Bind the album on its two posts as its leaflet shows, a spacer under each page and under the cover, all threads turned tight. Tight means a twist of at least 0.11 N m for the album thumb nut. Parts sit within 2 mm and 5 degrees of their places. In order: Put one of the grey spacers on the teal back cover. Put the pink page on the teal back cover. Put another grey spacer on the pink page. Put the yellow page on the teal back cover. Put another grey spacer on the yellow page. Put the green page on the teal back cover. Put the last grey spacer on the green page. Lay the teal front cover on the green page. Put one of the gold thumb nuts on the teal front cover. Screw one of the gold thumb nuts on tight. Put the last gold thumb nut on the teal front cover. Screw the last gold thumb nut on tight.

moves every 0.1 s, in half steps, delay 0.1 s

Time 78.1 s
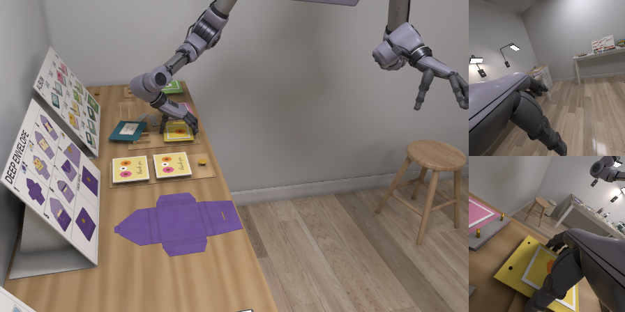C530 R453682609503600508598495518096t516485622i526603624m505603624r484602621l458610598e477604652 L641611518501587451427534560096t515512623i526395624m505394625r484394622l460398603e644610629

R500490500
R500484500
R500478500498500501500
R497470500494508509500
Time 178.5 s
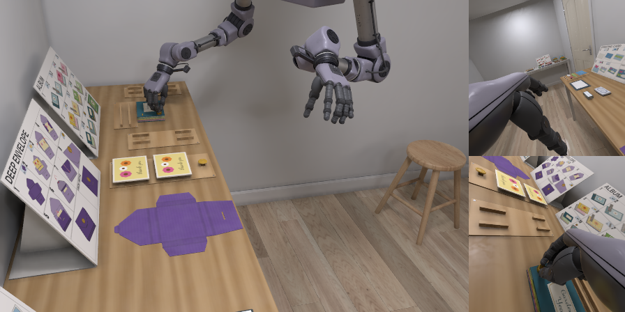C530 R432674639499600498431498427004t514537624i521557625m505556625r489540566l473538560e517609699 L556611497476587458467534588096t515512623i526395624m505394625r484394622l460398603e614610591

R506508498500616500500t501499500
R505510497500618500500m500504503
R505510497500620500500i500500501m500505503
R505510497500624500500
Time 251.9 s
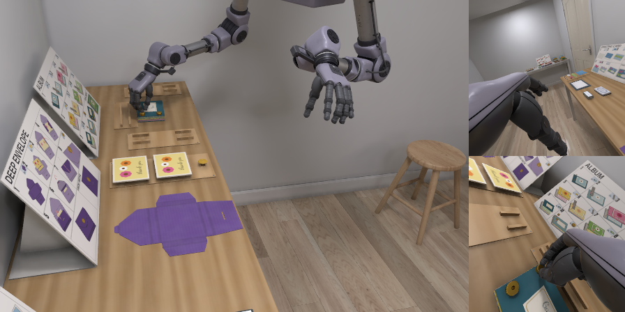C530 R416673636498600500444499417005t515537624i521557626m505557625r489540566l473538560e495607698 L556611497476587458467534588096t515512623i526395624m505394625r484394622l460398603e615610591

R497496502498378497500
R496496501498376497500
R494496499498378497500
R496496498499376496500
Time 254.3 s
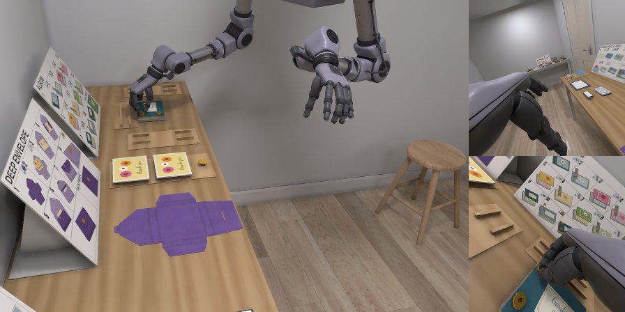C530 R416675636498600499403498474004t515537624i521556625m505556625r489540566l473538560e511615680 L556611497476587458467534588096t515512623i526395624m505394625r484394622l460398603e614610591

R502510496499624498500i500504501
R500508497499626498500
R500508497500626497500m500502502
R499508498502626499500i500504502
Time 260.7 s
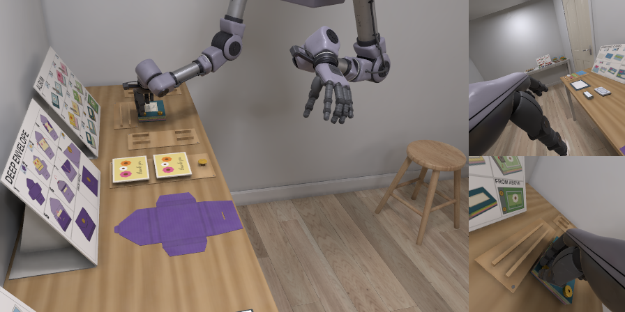C530 R415676635499600502464498593011t515534625i521557625m505562628r489540566l473538560e496613649 L556611497476587458467534588096t515512623i526395624m505394625r484394622l460398603e614610591

Rt500504500i500499500m500491496
R503504500499518498500t501505500m500490496
R500506500497548500500t501506499
R499506498497556500500t501507498m500489495
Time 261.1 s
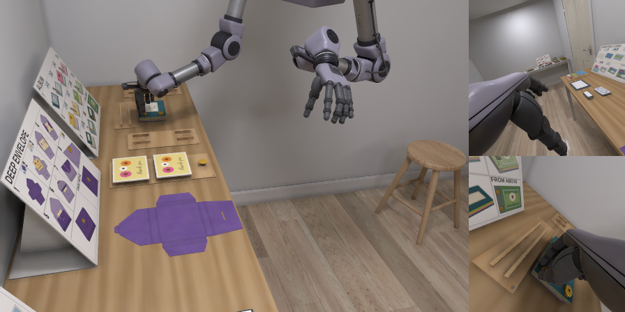C530 R415676635499600502471498596011t515533626i521557626m505561627r489540566l473538560e492612647 L556611497476587458467534588096t515512623i526395624m505394625r484394622l460398603e615610591

R499502498500534500500t501508498
hold
Rt500502499
Rt499498500m500499500
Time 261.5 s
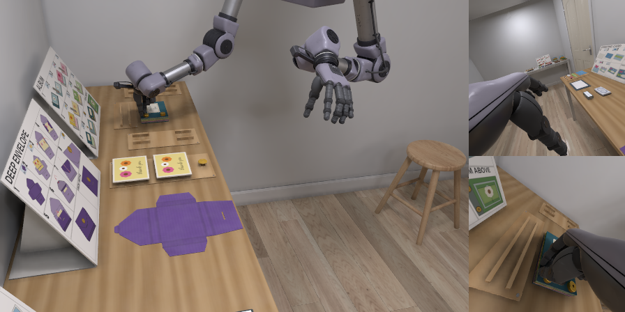C530 R415677635500600502492498600000t516540624i521557626m505551622r489540566l473538560e488610645 L556611497476587458467534588096t515512623i526395624m505394625r484394622l460398603e615610591

Rt499497501m500501501
Rt499497501m500502502
Rm500503501
Rt500499500m500504502
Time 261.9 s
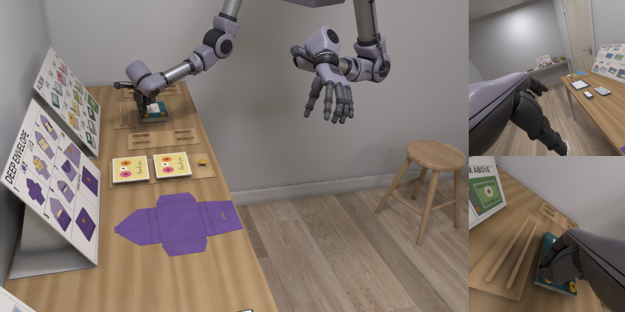C530 R415677635500600502492498600003t515537625i521557626m505553624r489540566l473538560e488610645 L556611497476587458467534588096t515512623i526395624m505394625r484394622l460398603e614610591

Rm500504501
hold
R511490492
R526476482500498500500
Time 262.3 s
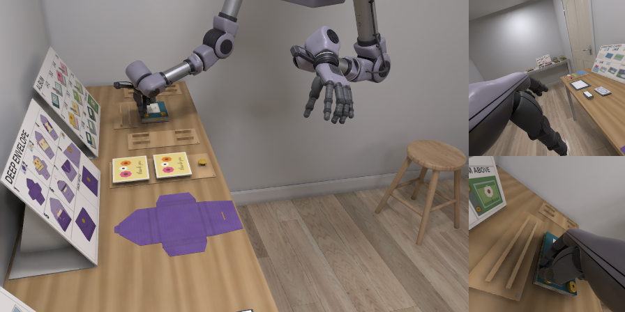C530 R416676635500600502492498600005t515537624i521557626m505557625r489540566l473538560e489611645 L556611497476587458467534588096t515512623i526395624m505394625r484394622l460398603e614610591

R528476480500474500500
R515488490502440499500
R507496500502410499500
R504500499500392500500
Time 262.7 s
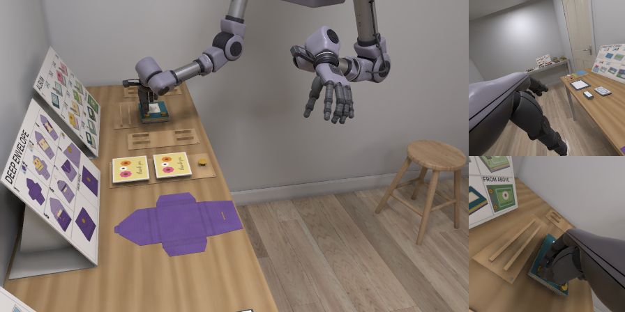C530 R419672632500600502457498590005t515537624i521557626m505557625r489540566l473538560e501614649 L556611497476587458467534588096t515512623i526395624m505394625r484394622l460398603e614610591

R506500501501382502500
R504500502501376502500
R502500503498378501500
R500500503498378501500
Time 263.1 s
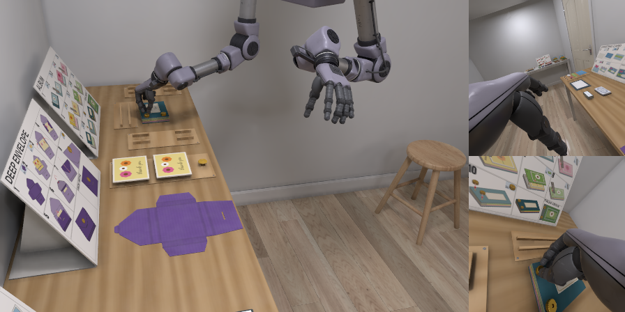C530 R420673632499600501404499527005t515537624i521557626m505557625r489540566l473538560e515616666 L556611497476587458467534588096t515512623i526395624m505394625r484394622l460398603e615610591

R501500504498380501500
R501498504498378501500
R499498506497376500500
R498498504497378500500
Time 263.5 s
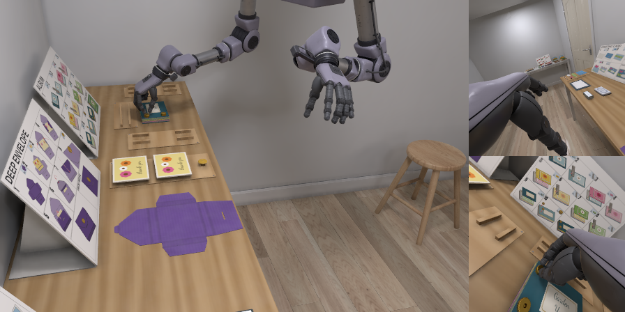C530 R421673633498600501416499445005t515537624i521557626m505557625r489540566l473538560e510613688 L556611497476587458467534588096t515512623i526395624m505394625r484394622l460398603e615610591

R497498502497380500500
R497498502499380498500
R495496503498380497500
R494496502498380497500
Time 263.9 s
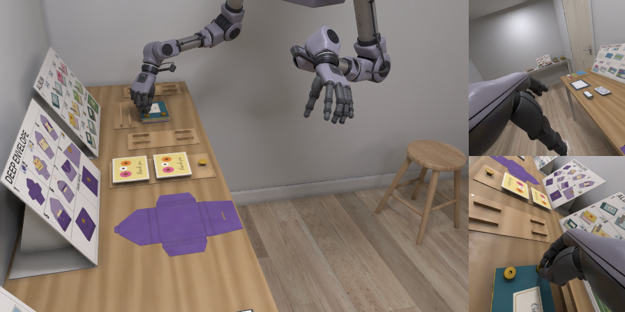C530 R421673634498600500486500401005t515537624i521557626m505557625r489540566l473538560e490606697 L556611497476587458467534588096t515512623i526395624m505394625r484394622l460398603e615610591

R496498501499378496500
R494498499499378496500
R494498499499378496500
R496496498502380496500
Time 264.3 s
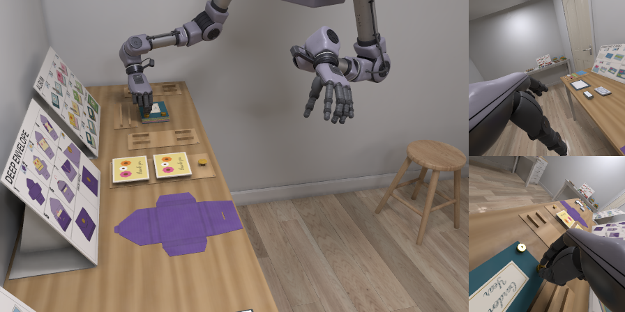C530 R419673634500600498565499424005t515537624i521557626m505557625r489540566l473538560e473604679 L556611497476587457467534588096t515512623i526395624m505394625r484394622l460398603e614610591

R498500497503390498500
R497504495503408498500
R500512500503440498500
R503518500
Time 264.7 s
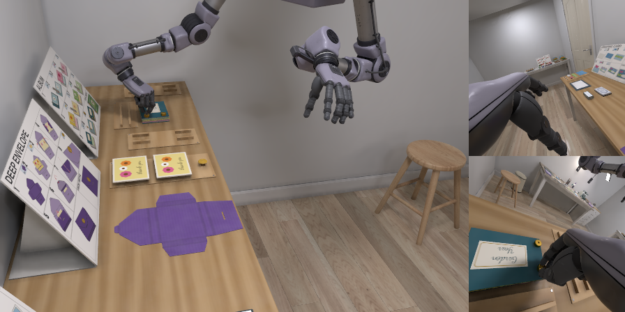C530 R419674634501600499598499479005t515537624i521557626m505557625r489540566l473538560e465601658 L556611497476587457467534588096t515512623i526395624m505394625r484394622l460398603e614610591

R504516502503518500500
R504512502501556502500i500501500
R504512502500588500500
R504512502500604500500
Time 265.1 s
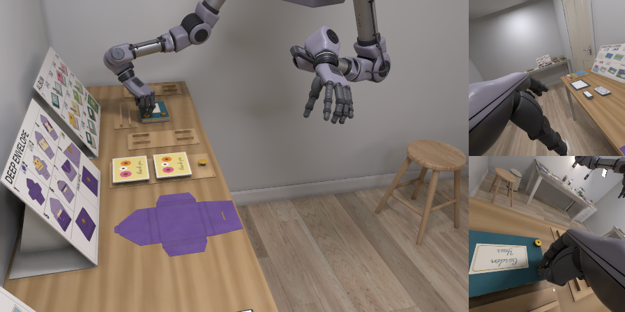C530 R420675634501600500587499450004t515537624i521554624m505557624r489540566l473538560e468603667 L556611497476587458467534588096t515512623i526395624m505394625r484394622l460398603e615610591

R503510500498612501500i500504501m500500501
R506510501498616501500i500505502
R506510501498616501500i501506502m500500502
R504510499498616501500i501507503
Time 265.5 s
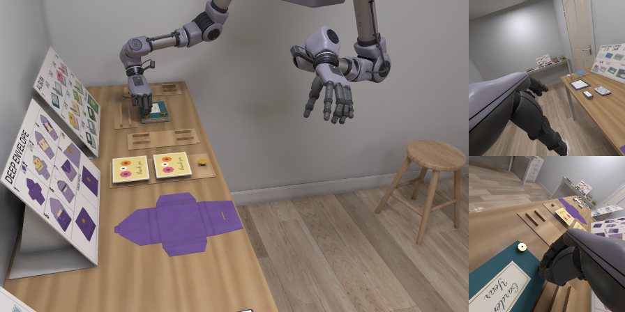C530 R420675634500600500526499403003t515537624i521553624m505556624r489540566l473538560e481605690 L556611497476587458467534588096t515512623i526395624m505394625r484394622l460398603e615610591

R504510499497616502500i501508503
R506510498498616501500i501508503m500502502
R506510498498616501500i501509503m500502502
R505510497498614501500i501510503m500502502
